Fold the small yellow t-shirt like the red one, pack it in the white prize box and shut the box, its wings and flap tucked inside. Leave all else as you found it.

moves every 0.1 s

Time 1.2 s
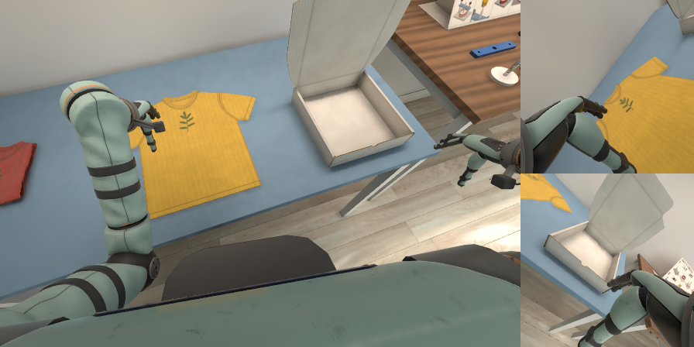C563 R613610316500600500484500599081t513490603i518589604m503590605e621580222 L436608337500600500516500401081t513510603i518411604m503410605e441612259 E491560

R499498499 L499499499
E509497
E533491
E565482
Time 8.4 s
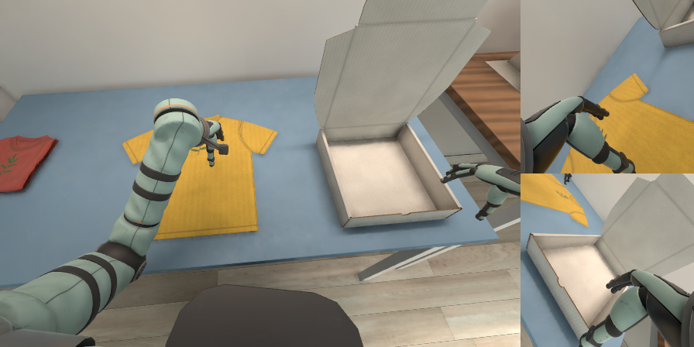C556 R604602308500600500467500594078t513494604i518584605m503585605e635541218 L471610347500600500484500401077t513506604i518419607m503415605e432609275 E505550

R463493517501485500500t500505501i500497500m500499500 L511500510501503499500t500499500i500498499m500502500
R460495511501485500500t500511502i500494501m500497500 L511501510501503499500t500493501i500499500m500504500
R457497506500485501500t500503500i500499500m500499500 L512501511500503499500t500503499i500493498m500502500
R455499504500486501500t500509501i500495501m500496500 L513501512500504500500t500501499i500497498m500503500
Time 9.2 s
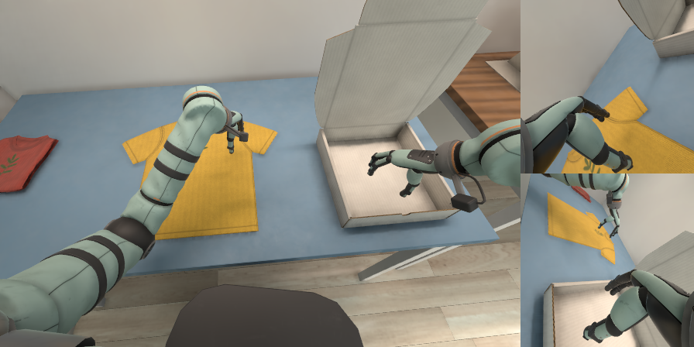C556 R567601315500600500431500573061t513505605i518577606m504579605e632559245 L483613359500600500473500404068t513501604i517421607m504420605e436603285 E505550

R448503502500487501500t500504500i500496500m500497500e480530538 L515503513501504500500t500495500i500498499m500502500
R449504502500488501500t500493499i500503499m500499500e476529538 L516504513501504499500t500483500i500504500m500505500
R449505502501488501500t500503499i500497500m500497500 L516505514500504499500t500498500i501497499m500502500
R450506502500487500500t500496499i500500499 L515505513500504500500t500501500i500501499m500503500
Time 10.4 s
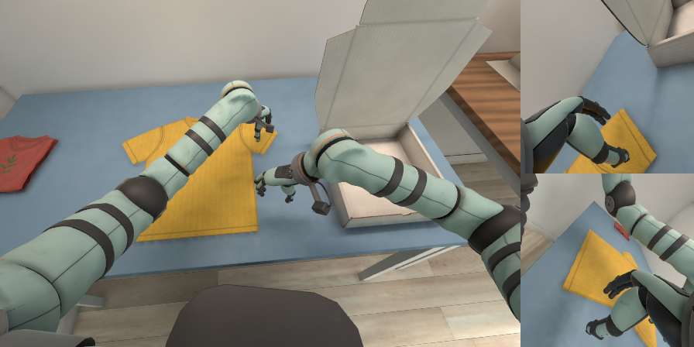C556 R508615314500600500406500533050t513508605i518571605m504571605e595586280 L501623374500600500459500409053t513493605i517427605m504428605e444590298 E505550

R464524481500494501500t500506500i500495500 L508509507501502499500t500498500i500503500m500502500
R468523482500495500500t500501500i500498500 L507509506501502500500t500491499i500507499m500505499
R475518486500496500500t500503500i500497500m500498500 L505506504500502500500t500505500i500499500m499500500
R483512490500497501500t500499500i500501500m500499500 L503504502m499500500
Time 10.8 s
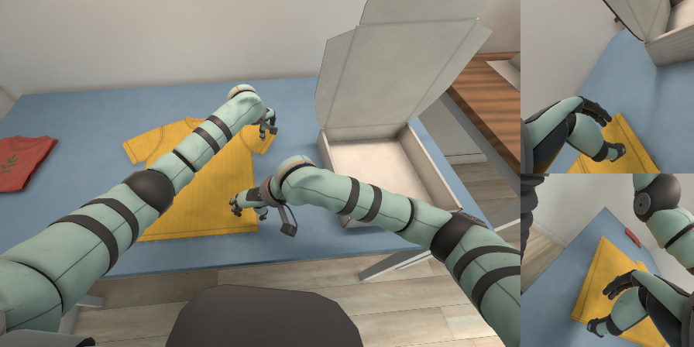C556 R492627306500600500403500524045t513511605i518568605m504569605e584593280 L504628378500600500456500410039t513485604i517434605m504433605e448587300 E505550

R492505494 Lm500499500
R498500497
R500499499501500500500
hold
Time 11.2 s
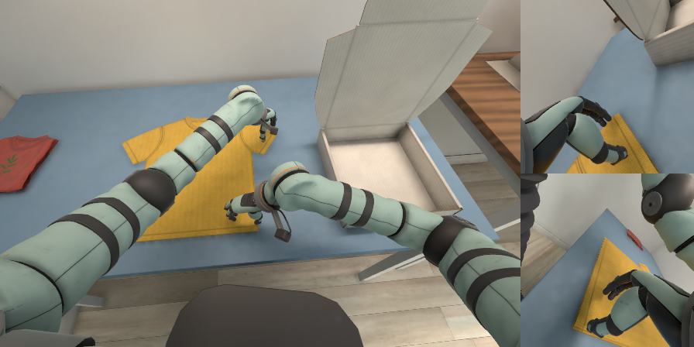C556 R490628305499600500403499523045t513511605i518568605m504568605e582594279 L505629378501600500456500410046t513490604i517432605m503432605e448587300 E505550

R500498499
hold
hold
R500498499 L500497498
R501497498
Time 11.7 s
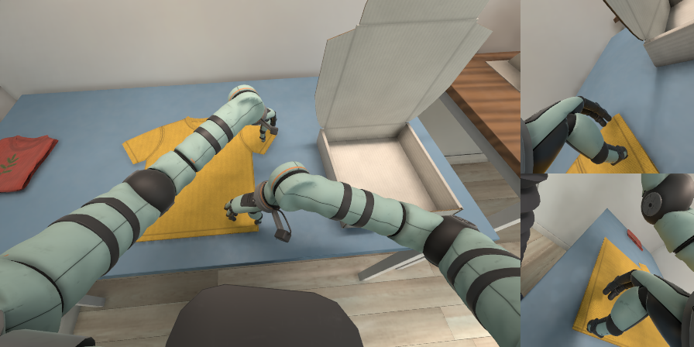C556 R490628305499600500403499523045t513510605i518568605m504568605e582594279 L505628378501600500456500410046t513490604i517432606m503432605e448587300 E505550

L500497498
hold
hold
R499500500 L500500499
R499502500e498504498 L500502499
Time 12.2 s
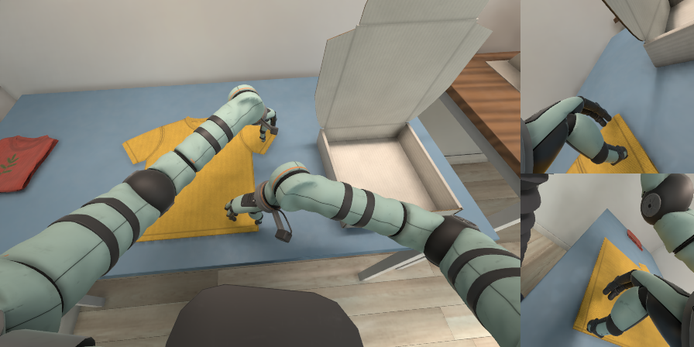C556 R490628305499600500403499523045t513510605i518568605m504568605e582594279 L505628378501600500456500410046t513490604i517432606m503432605e448587300 E505550

R500504499e498505496 L500503499
R500505498 L500504498
R500505498 L500505498
R500506499 L499506499
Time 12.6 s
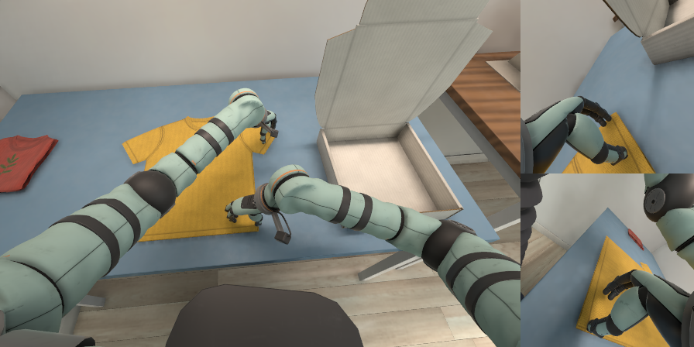C556 R490631304499600500403499523045t513510605i518568605m504568605e582596277 L505631378501600500456500410046t513490604i517432606m503432605e449587299 E505550

R500506500 L499506499
R500506499 L499505499
R500504499 L500503499
R500502499 L500502498
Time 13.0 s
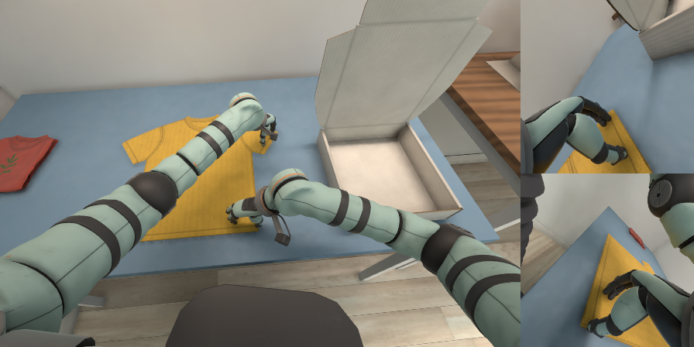C556 R490634305500600500403499523045t513510605i518568605m504568605e582597276 L505634378501600500456500410046t513490604i517432606m503432605e449588299 E505550

hold
L500499499
hold
hold
R500500499 L500499499m500499501
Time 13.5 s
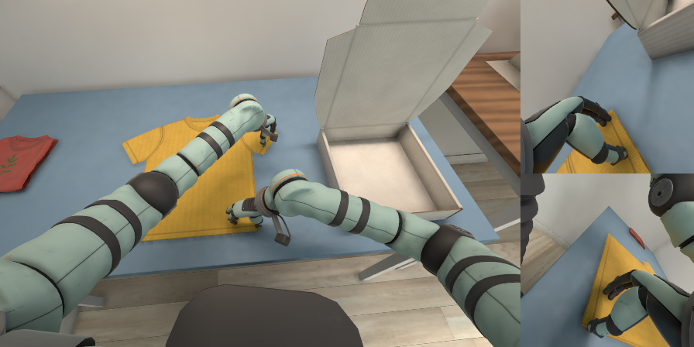C556 R490634305499600500403499523045t513510605i518568605m504568605e582597276 L505634378501600500456500410046t513490604i517432605m503432605e449588299 E505550

R500501499 L500500499
R500501499500500499500 L500501499
R500502499m500501500 L500502499501500501500i501500500
Rt500499499
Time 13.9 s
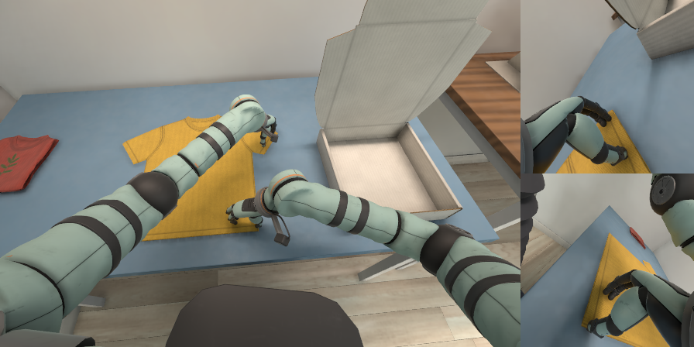C556 R490635305500600501403500523045t513510605i518568605m504568605e581597277 L505635379500600501456501410046t513490604i517432605m503432605e450588299 E505550

hold
Lt500499500
Lm500498500
Rt500502500i500499500m500499500 Lt500497500i500501499m500500501
Rt500509500i500495500m500498500 Lt500492500i500505500m500502500
Rt501517498i500490499m500495499 Lt501483498i499510499m500505499
Rt501521496i500486498m500493499 Lt501478496i499514498m500508498
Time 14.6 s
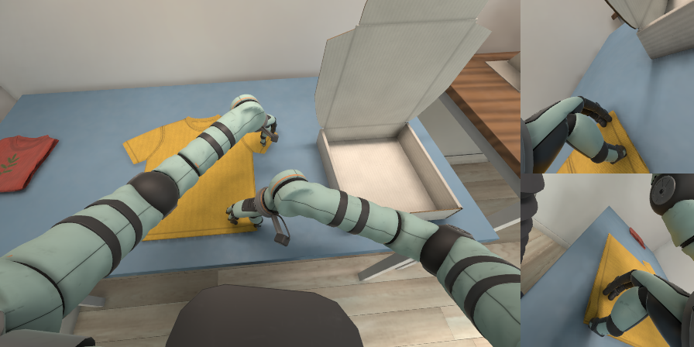C556 R490635305499600500403499523037t513516604i517566605m503567605e582598277 L505635379500600501456501410039t513486604i518436605m503434605e450588299 E505550

Rt501517496i500487498m500492499 Lt502481496i499512498m500508499
R501501500t500507499i500492499 L500501499t501491498i500507499m500506500
Rt500499501i500497500 Lt500500501i500502501
Rt500496502i500500501m500499501 Lt499503502i501499501
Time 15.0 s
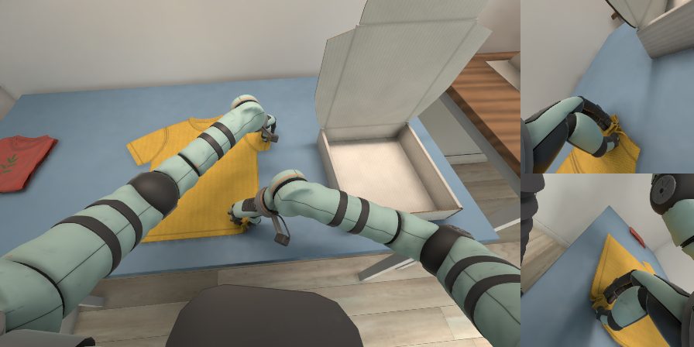C556 R490635305500600500403500523014t513530602i517554604m503559603e582598276 L505635379500600501456501410014t514471602i517447604m504442604e450588299 E505550

Rt500492502i500504501m500502501 Lt499507502i501495501m500498501
Rt499488502i500507501m500504501 Lt499511502i501492501m500496501
Rt499488502i500508501m500504501 Lt499512501i500491501m500495501
Ri501508501m500504501 Lt500512501i500492501m500495501
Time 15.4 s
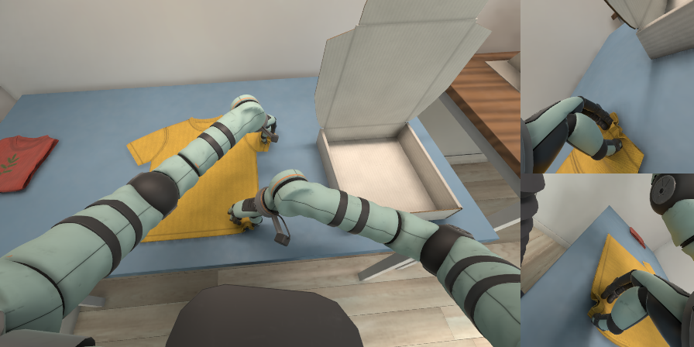C556 R490635305500600500403500523029t513519604i517559604m503561604e581597277 L505635379500600501456501410027t512479604i518440605m504439604e450588299 E505550

Rt500494501i501507501m500504501 Lt500510501i500494501m500496501
Ri501506501m500503501 Lt500508501i500495501m500496501
Rt500497500i500505501m500503501 Li500496501
Rt500504500i500500501m500501501 Lt501496500i500501500m500500501
Rt501512498i500494499m500498500 Lt501483497i500509498m500505499
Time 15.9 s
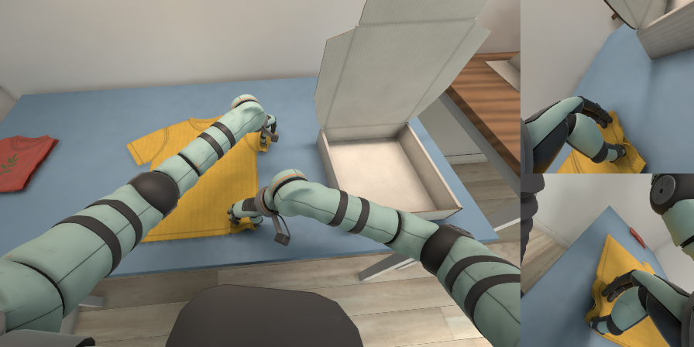C556 R490635305500600500403500523035t512515604i518563605m503563605e581597277 L505635379500600501456501410038t512487604i518436605m504436605e450588299 E505550

Rt502520496i499489498m500494499 Lt503471493i500517496m500509498
Rt502524493i499485496m500492498 Lt503467488i499521494m500511497
Rt502521492i499486496m500492498 Lt503475489i499517494m500510497
Rt501509497i500493498m500495499 Lt501489496i500509498m500506499
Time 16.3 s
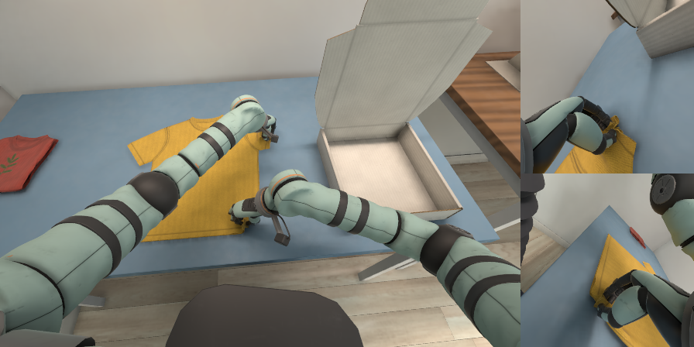C556 R490635305500600500403500523007t514535600i517552603m503557603e582597276 L505635378500600501456501410004t514464600i517450603m504446603e450588299 E505550

Rt500503499i500495499m500497500 Lt501495499i500506499m500502501
Rt500500501i500497500m500499501 Lt500499500i501503500m500500501
Rt500504499i500494499m500498500 Lt500500501i500503500
Rt500502500i500496500 Lt500502501i500502500m500500501
Rt501509497i500491498m500496500 Lt500500501m500501501
Ri500492498
Rt502517492i500486495m500494499 Lt500493498i500506499m500503500
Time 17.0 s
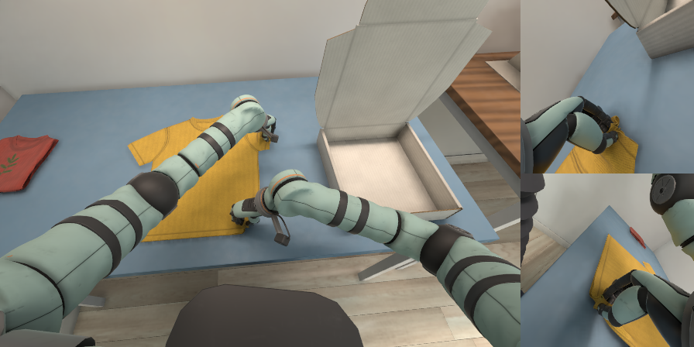C556 R490635305500600500403500523002t514536601i517551604m503551604e581597276 L505635379500600501456501410004t514466602i517450604m504449604e450588299 E505550

Rt502517492m500494498 Lt501486494i500510496m500505498
Rt504525486i499480491m501491496 Lt503477488i499517493m500509497
Lt503474485i499519491m500509496
Rt504528482i498478489m501490495 Lt504472483i500521490m500509496
Rt503528482i497477489m500489495 Lt506471481i502522489m501510495
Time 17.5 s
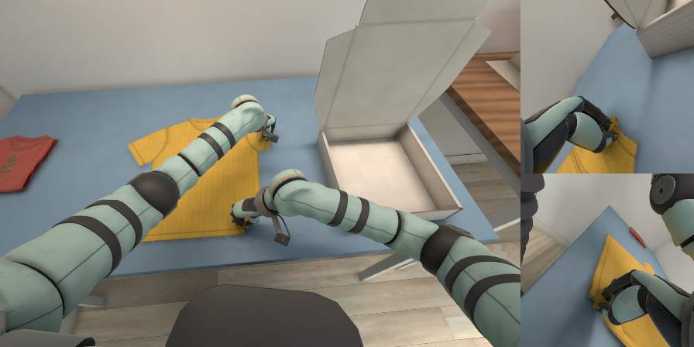C556 R490635305500600500403500523001t515537602i519550604m504550604e581597276 L505635378500600501456501410000t513465602i515451604m503452603e450588299 E505550

Rt503529481 Lt505470481
Li499523488
Ri497476488m500488495 Lm500510495
Rt504530481 Lt504469480m500511495
hold
Rm500488494 Li499524488
Ri497475487
R500500500 L499498499
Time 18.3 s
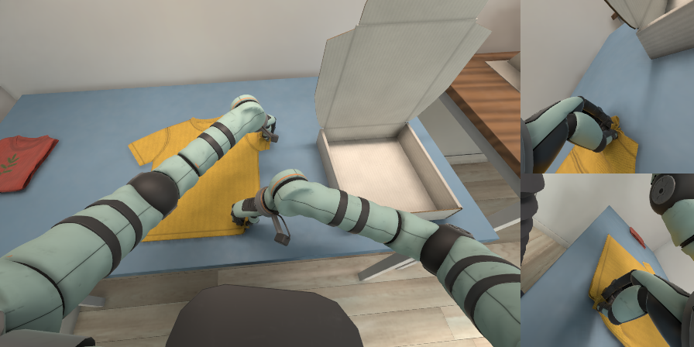C556 R490635305500600500403500523000t515537602i519550605m504549604e581597277 L505635379500600501456501410000t514464602i517451604m504453604e450588299 E505550

R500496501 L498492498
R501491502 L498483497i499524487m500511495
R502485502 L497474496t505468480
R504480502t503531480 L497469495e490493506
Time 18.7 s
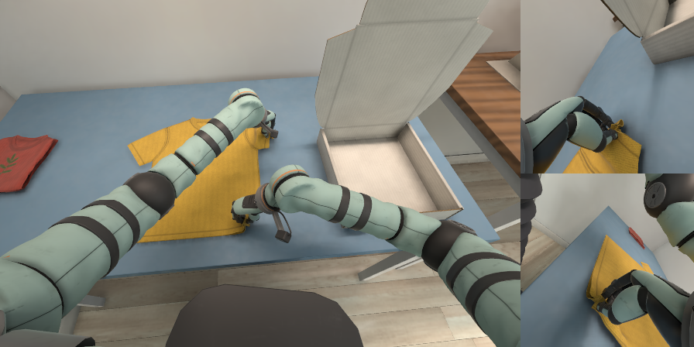C556 R491632305500600500403500523000t515537602i519550605m505549604e582595278 L505630377500600501456500410000t514465602i517452605m503453604e447588299 E505550

R505477500500501501500 L498466495501500499500i498525487
R506477499500501502500 L499464495502500499500t504467479
R508477499501501503500 L500463495503500498500
R510476498501502504500 L501464496503500498500m503511494
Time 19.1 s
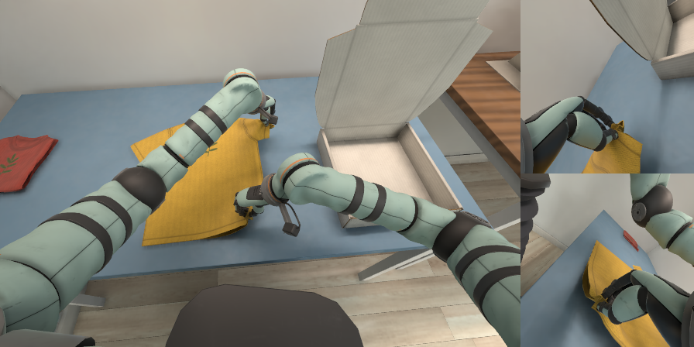C556 R494622306497600501403497524000t515537602i519551605m505549604e586592280 L504613376502600504456504410000t514465603i518452605m501454604e443586300 E505550

R511476497501502503500 L502464495503501498500t504466478i498526486
R512476498501502503500 L502464495504500499500
R513476498500502503500e514493498 L501464495504500499500
R513475497500502503500 L501464495504500498500
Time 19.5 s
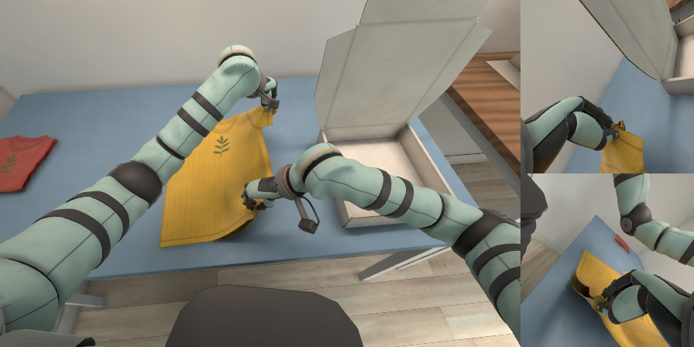C556 R498613306493600503404492527000t515537602i519551605m505549604e592588279 L505600374504600509456510411000t515465603i518452605m507454604e442584302 E505550

R512475497501502503500 L502464495504500498500
R512474497501502503500 L502464495503500498500
R512474497501502504500 L501464495503500498500
R509480498 L501472496503500499500
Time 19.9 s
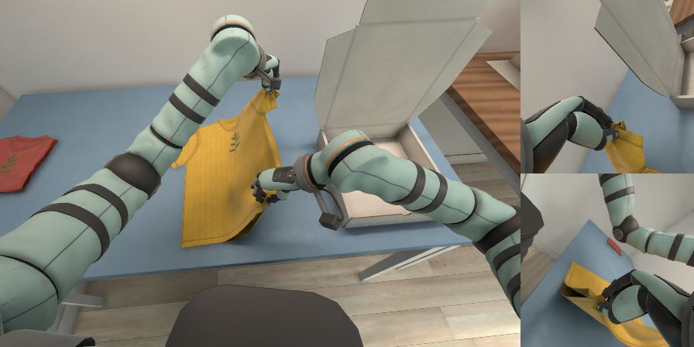C556 R504600305487599505406486530000t515537602i519551605m505549604e599583279 L506583373508599515456517412000t515465603i518452605m507454604e443580305 E505550

R504490499500501501500 L501486498
L500496499
R499499499
hold
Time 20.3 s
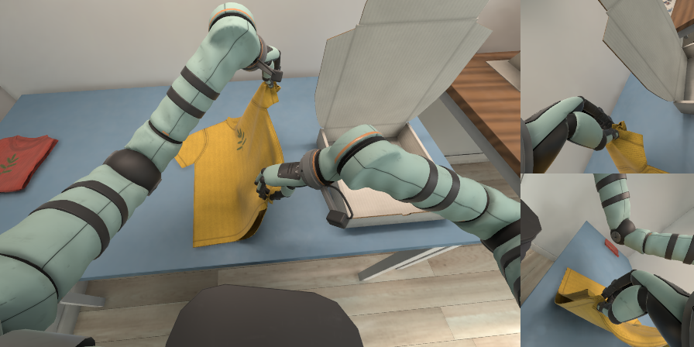C556 R505598305486599505406485531000t515537602i519551605m505549604e600582279 L506580373508598516456518412000t515465603i518452605m507454604e443578305 E505550

hold
hold
hold
hold
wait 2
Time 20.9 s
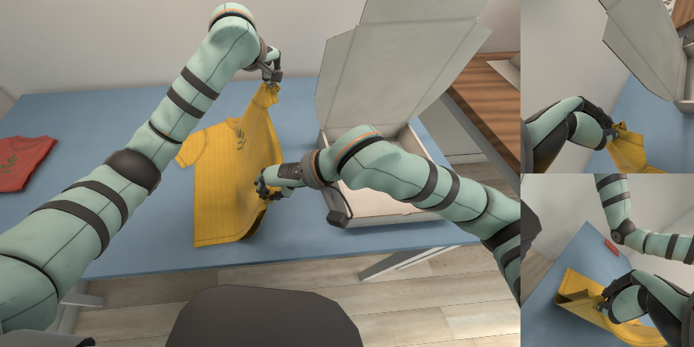C556 R505598305486599505406485531000t515537602i519551605m505549604e600582279 L506580373508598516456518412000t515465603i518452605m507454604e443579305 E505550

R503487498500501501500 L500483497502500499500
R507475498501502503500 L501469496504500498500
R508471498502502504500 L502464495504500498500
R508471497502502504500e509490500 L501464495505500498500
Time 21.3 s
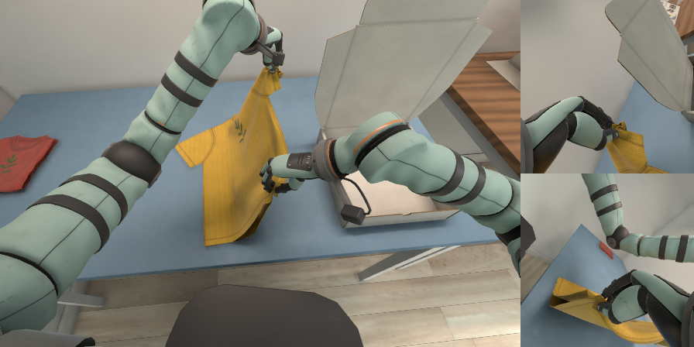C556 R508588304482598507408480533000t515537602i519551605m505549604e603577280 L507567371510597521457523413000t515464603i518452605m507454604e444575307 E505550

R507470497502502504500 L501464495505500497500
R506469497502503504500 L501463495505500497500
R505468497501503505500 L501464495505500498500
R505468496501502505500 L500464495505500498500
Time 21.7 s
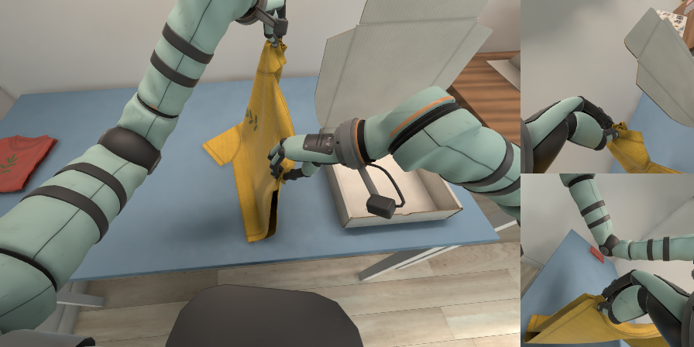C556 R511575303475596510411473536000t515538602i519551605m505549605e607571280 L508552370514595529458532415000t515464603i518452605m507454604e445569310 E505550

R506468496502502504500 L501464495505500497500
R505467496502502504500m499487494e506484501 L501464495505500497500
R504466496502502504500e504485502 L500464495506500497500
R504466496502503504500i497473486 L500464495506500498500
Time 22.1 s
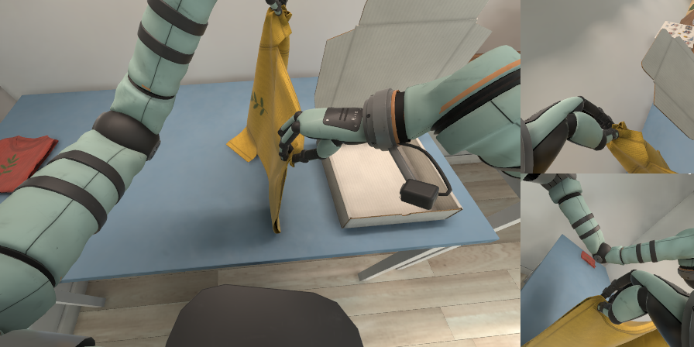C556 R513561302470594514414467538000t514538602i519551605m501549605e610563281 L508537369518592536459540418000t515464603i518452605m507454604e447562312 E505550

R504466496502503504500 L501464495505500498500
R503465496502502505500 L501464495505500497500
R502466497501502505500t504531480 L500466495505500497500
R502469497501502504500 L500470496505500498500
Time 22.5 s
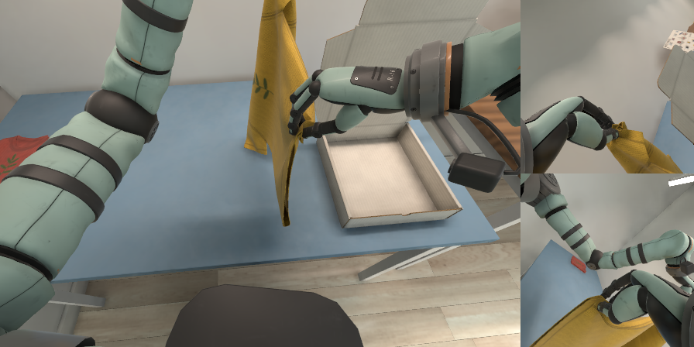C556 R515546301464592517418460541000t514538602i519551606m501548605e613553282 L509522367521588542461547421000t515464603i518452605m507454604e449554314 E505550

R501475497 L500476497504500498500
R500483497501501502500e499493502 L500483497
R499490498i497472485e498500502 L499491498501500499500
R499496499
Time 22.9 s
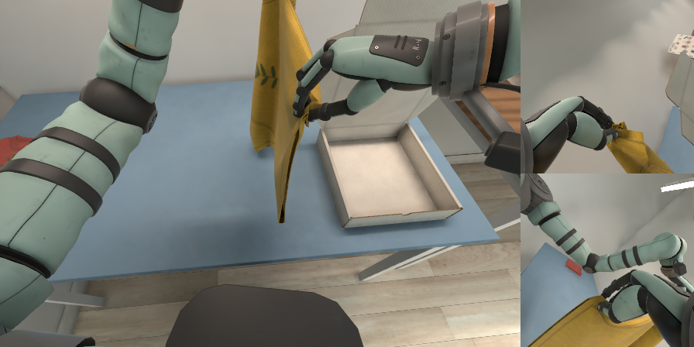C556 R515540301462591519419458541000t514538602i519551606m501548605e613548282 L509516367522587545462550422000t515464603i518452605m507454604e450549314 E505550

hold
L499498498
hold
hold
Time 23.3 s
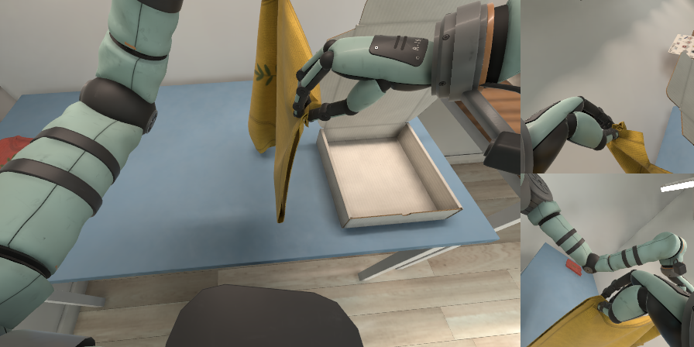C556 R515540301462591519419458541000t514538602i519551606m501548605e613548282 L509516367522587545462550422000t515464603i518452605m507454604e450549314 E505550

hold
R498499498
L498499498
hold
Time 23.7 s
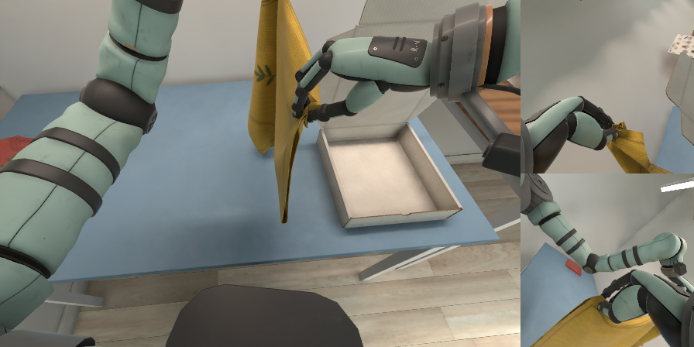C556 R515540301462591519419458541000t514538602i519551606m501548605e613548282 L509516367522587545462550422000t515464603i518452605m507454604e450549314 E505550

hold
L499498499
hold
hold
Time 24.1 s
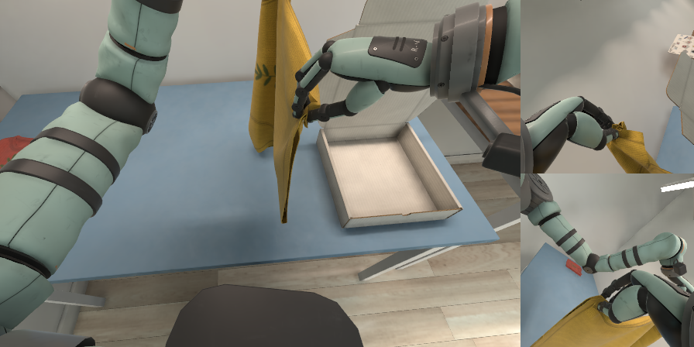C556 R515540301462591519419458541000t514538602i519551606m501548605e613548282 L509516367522587545462550422000t515464603i518452605m507454604e449549314 E505550

hold
hold
hold
hold
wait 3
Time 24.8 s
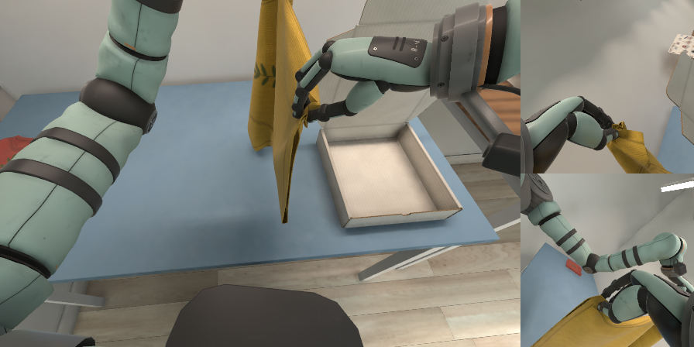C556 R515540301462591519419458541000t514538602i519551606m501548605e613548282 L509516367522587545462550422000t515464603i518452605m507454604e449549314 E505550

R498502499 L504501499500501501500
R497506498500500499500 L509505500499501501500
R495510497 L512510501498502501500
R492514497500500499500 L510514501497503501500
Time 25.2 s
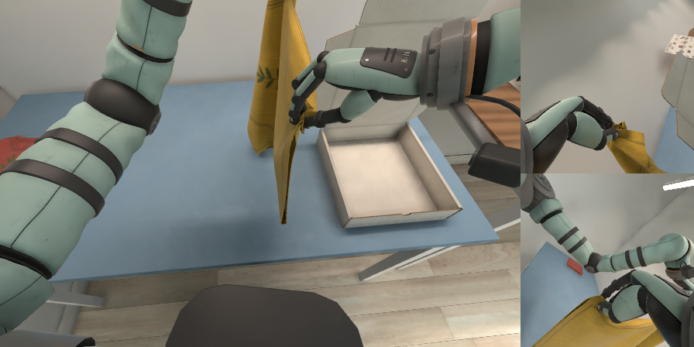C556 R514542300463591519419459541000t514538602i519551606m501548605e612550283 L512518367522587544460549422000t515464603i518452605m507454604e451550314 E505550

R487517496499500498500 L502517500497503501500
R484518496499499498500 L492518499497502502500
R480518497499499498500 L484518498496501502500
R477519497499499498500 L479518497496501502500
